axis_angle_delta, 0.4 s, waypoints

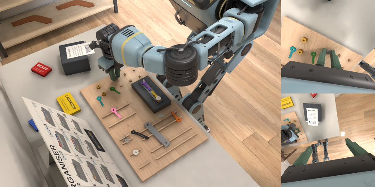R 438 -249 339, 0 0 -100, 0 -100 0, 110. L 489 22 33, 0 0 -100, -97 -26 0, 17. Base. Camera 800 732 860, -33 -54 -78, -84 55 -3

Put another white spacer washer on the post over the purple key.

right position: 0.0 0.0 0.0
left position: -3.2 4.8 4.4; rotation: -0.67 -0.60 0.44 0.1; gripper: 1.3
base: 0.0 0.0 0.0
